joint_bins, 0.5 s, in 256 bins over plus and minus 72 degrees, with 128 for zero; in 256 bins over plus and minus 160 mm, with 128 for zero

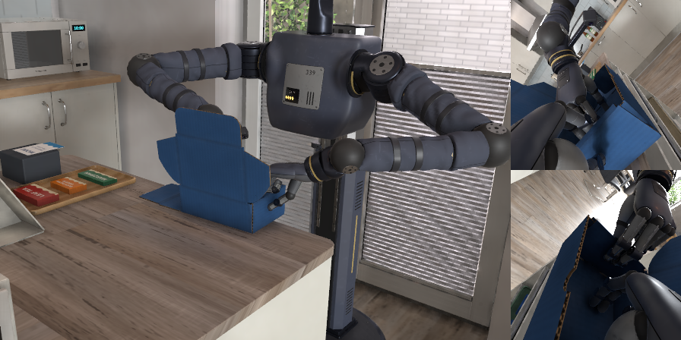R joints 87 28 -105 112 61 -38 11, 454 40 888, 21 1 -98, 15 99 4, 52, tips 13 12 123, 24 78 125, 7 78 125, -10 41 62, -21 40 57. L joints 42 68 -56 119 110 -38 -64, 439 148 919, 27 -34 -90, -4 93 -36, 3, tips 14 -42 121, 22 -60 124, 7 -60 125, -11 -43 56, -22 -42 51. Torso joints 676. Base. Camera 1328 832 1379, -73 -60 -32, -64 77 2

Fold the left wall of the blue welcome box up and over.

126 129 132 134 116 120 143 124 128 129 129 128 128 128 128 128 128 128 128 128 128 128 129 127 126 130 124 135 122 117 0 127 128 129 128 128 128 128 129 127 128 128 128 128 128 128 128 128 128 128
